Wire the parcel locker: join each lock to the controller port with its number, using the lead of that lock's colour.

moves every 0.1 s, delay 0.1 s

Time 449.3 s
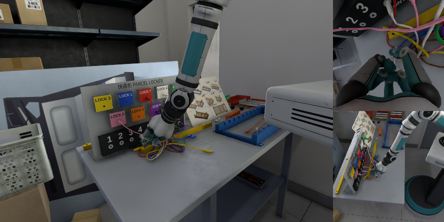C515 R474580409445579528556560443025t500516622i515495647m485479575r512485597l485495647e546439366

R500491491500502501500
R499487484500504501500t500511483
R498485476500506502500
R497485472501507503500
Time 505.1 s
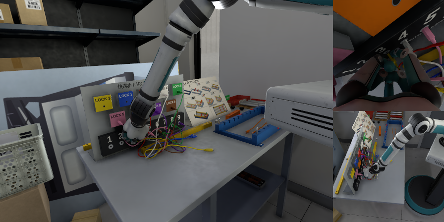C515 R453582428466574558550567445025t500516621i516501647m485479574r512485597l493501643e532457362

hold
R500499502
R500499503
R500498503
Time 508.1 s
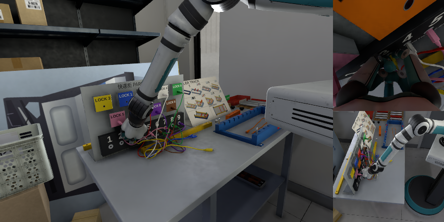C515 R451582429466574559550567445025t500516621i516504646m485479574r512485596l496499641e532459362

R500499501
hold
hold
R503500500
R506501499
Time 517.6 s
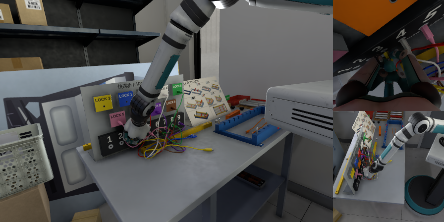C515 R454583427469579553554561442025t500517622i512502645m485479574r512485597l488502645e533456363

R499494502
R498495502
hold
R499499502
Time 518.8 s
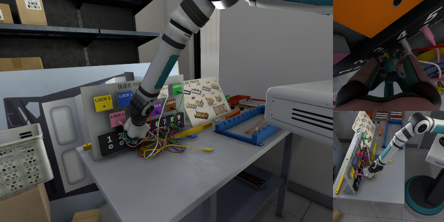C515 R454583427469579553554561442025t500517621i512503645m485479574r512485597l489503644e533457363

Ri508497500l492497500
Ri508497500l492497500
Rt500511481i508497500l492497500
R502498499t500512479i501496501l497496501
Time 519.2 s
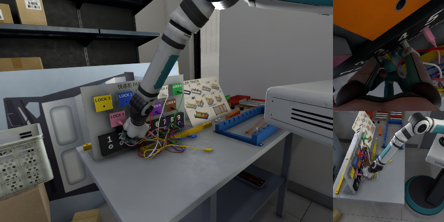C515 R453583428468578553554561442025t500516622i518501644m485479574r512485597l482500644e533457363

Rt500512480i497496502l501496502
Rt500511483l504497502
Ri496498501l504498502
hold
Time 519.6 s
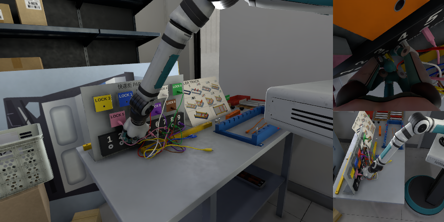C515 R453583428468578553554561442025t500517621i517496646m485479574r512485597l483496645e533457363

Rl501499501
Rt500511481
Rt500512479
R502499498
R504500495501500501500t500511483
R507501492
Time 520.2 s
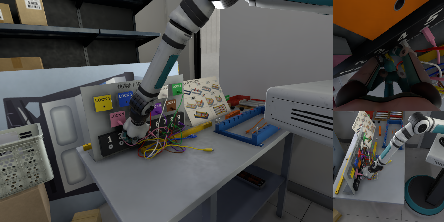C515 R453583428468578553554561442025t500517621i515495646m485479574r512485597l484496647e533457363

R509502490502500501500
R509502490502500502500
R509502490502500502500t500511481
R508502491502499501500t500512479
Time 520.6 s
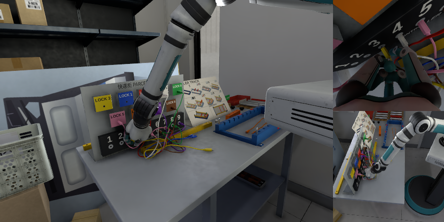C515 R456584424467576555553564444025t500516622i515495646m485479574r512485597l484495647e533455362

R505501494
Rt500511483
hold
hold
Rt500511482i492502499l508502499
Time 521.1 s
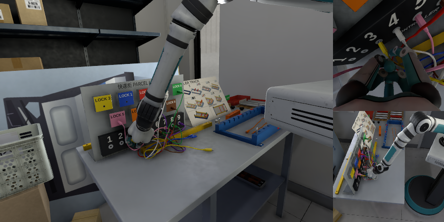C515 R458585422466575556553565445025t500517622i515495646m485479574r512485597l485495647e533454361

Rt500511481
Rt500512479i492502499l509503498
Ri495502499l505502499
Rt500511483i492503498l507502498
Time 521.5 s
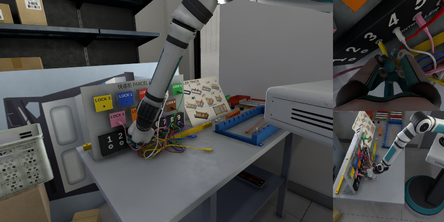C515 R458585422466575556553565445025t500517621i510497647m485479574r512485597l491497647e533454361

Ri490503496l510503496
Ri488503495l512503494
Ri485503492l515503491
Rt500511481i484502490l517502490
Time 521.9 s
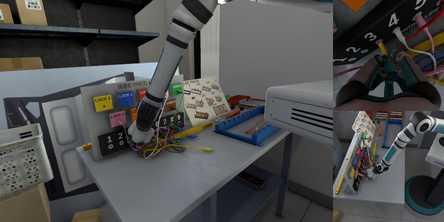C515 R458585422466575556553565445025t500516622i508499648m485479574r512485597l491499648e533454361

Rt500512479i486500492l517501490
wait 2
R500497501
R498495503
R496493505
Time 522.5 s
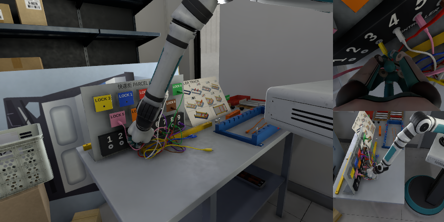C515 R458584423466575556553565445025t500517622i508500647m485479574r512485597l491500647e533454361

R495492506
R494492508
R494494509
R493495510t500511483i497492499l504492499
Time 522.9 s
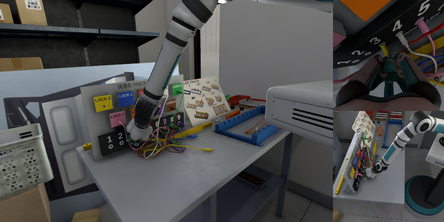C515 R456582424466576556553565445025t500517621i508504646m485479574r512485597l491504646e534454361

R493495510i496487498l506488497
R493495511i497487498l505487497
R493495511i495488497l507488497
R492493513502500502500t500511481i494488499l508489498
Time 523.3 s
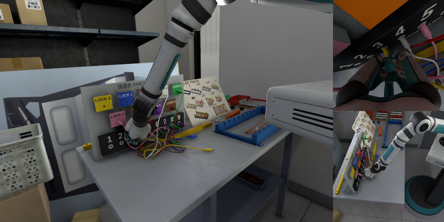C515 R455582426466576555553564445025t500516622i509505643m485479574r512485597l491505644e533455362

R491492514503500503500t500512479i493488500l509489499
hold
hold
hold
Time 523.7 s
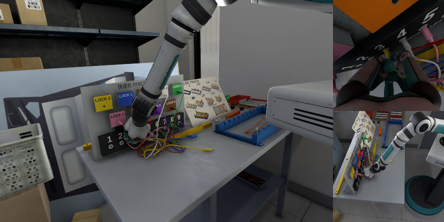C515 R454581426465575556553565445025t500517621i509509643m485479574r512485597l491509643e533456362

R492495513504500503500
R491495514504500504500
R495496510501500502500
R499497505498501499500i496487503l502487503
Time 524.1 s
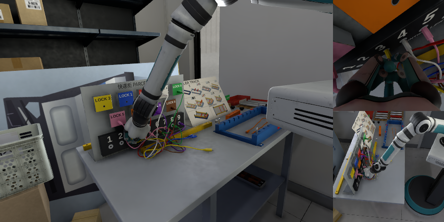C515 R454581427464574557552567446025t500516622i510511643m485479574r512485597l491511643e533456362

R501499502i494488502l501486504
R502499500t500511483i492488501l501486504
R504500497i493488501l502486503
R504502496i492488500l505487501
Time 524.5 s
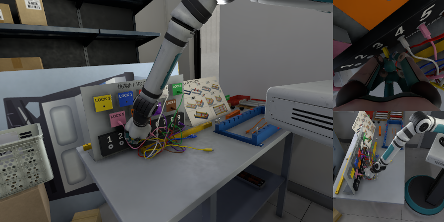C515 R455582425466575556552565444025t500517621i508504646m485479574r512485597l489504647e534454362

R505503495i492489497l508488498
R505504495
R504503497
hold
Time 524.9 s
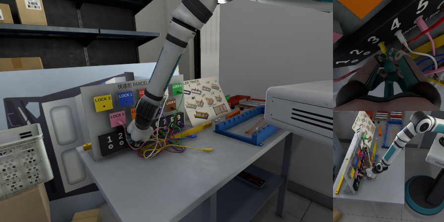C515 R457583423465575556552565445025t500517622i508491648m485479574r512485597l490492649e533454361

R501499500500500500500
R501499500
hold
Rt500508489i503499500l489505501
Rt500511481i505499501l488510501
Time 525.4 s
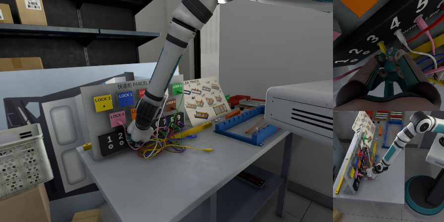C515 R458584423465575556552565445025t500517622i508491648m485479574r512485597l490491649e533454361

Rt500512479i506498501l487511500
Rt500512480l494502499
Rt500511483i501501500l503496498
Ri500504499l506495498
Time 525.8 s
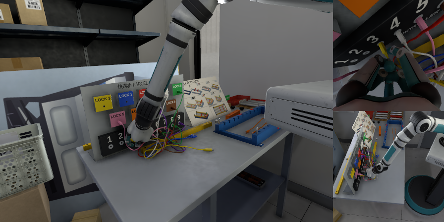C515 R457584423465575556552565445025t500517621i513489649m485479574r512485597l478501649e533454361

Ri501505498l505497498
Rt500511482l503498499
Rt500511481i502502499
Rt500512479
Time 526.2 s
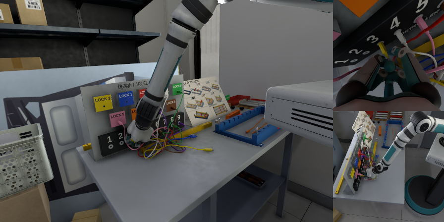C515 R457584423465575556552565445025t500516622i514494647m485479574r512485597l484496647e533454361

hold
Rt500511483
hold
R503497497
R509489490t500511482
R515479482500498499500t500511481
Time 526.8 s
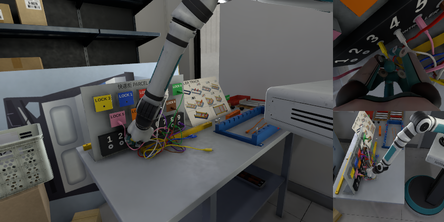C515 R458583422466575556552565445025t500516622i515495647m485479574r512485597l484495647e534454361

R520475477500490495500t500512479
R522476476500481491500
R522478479500475488500t500511483
R521481481500472487500
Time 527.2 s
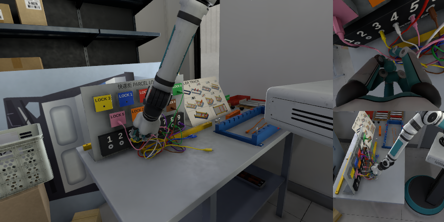C515 R467573413462578549568560457025t500517621i515495647m485479574r512485597l484495647e540440357

R519483482500470488500
R519484483500470489500t500511482
R519486485501470489500t500511481
R519487487502470490500t500512479
